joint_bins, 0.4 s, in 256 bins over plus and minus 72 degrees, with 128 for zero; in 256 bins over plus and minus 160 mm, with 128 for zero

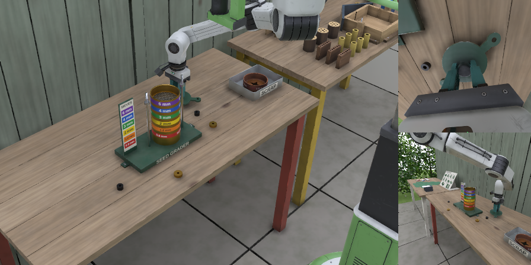R joints 39 69 -110 58 -99 62 -68, 868 -42 50, 0 0 -100, 100 5 0, 29. Torso joints 575. Base. Camera -409 1129 1201, 55 -56 -62, -71 -71 1

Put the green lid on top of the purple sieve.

130 140 132 152 128 139 126 47 128 128 128 128
